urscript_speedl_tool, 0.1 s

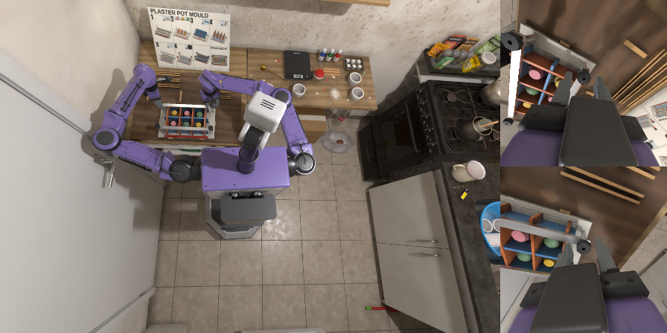R -102 1088 648, 0 100 0, 89 0 46, 44. L -374 1075 646, 0 100 0, -32 0 95, 44. Base. Camera 1193, 9 96 27, 100 -10 0

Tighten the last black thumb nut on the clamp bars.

speedl(in_tool([0.000, 0.000, 0.000, 0.00, 0.00, 0.00]), a=5) # right
rq_move(134) # right
speedl(in_tool([0.000, 0.000, 0.018, 0.00, 0.00, 0.00]), a=5) # left
rq_move(137) # left
set_base([0.000, 0.000, 0.00])
